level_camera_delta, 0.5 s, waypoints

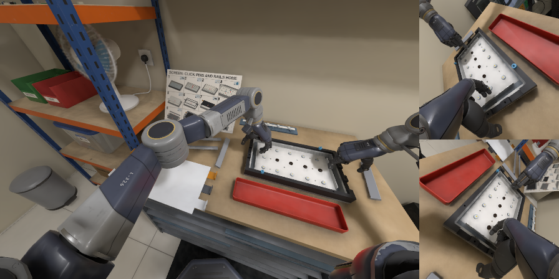R 515 444 316, 29 96 4, -90 26 35, 47, tips 16 5 123, 15 89 124, 6 44 74, -10 40 66, -21 39 60. L 189 440 430, -19 96 21, -93 -25 28, 70, tips 14 -4 125, 23 -89 125, 6 -89 125, -10 -40 66, -22 -39 60. Base. Camera 508, 0 68 73, 100 0 0

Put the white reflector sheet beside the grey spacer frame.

R502514502501502500499t500500500i500500500m500500500r500501499l499500499 L498512500500500501500t500500500i500500500m500500500r500499499l500500500 B500500500
